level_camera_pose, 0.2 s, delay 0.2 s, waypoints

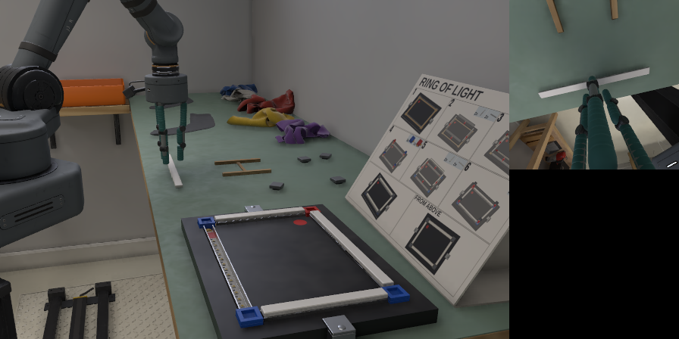R -208 338 1189, 0 100 0, 71 0 -70, 35. Base. Camera 381, 0 30 95, 100 0 0
R448584547500600500571500430035 B500500500

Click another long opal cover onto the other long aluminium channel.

R448585547500600501571500430034
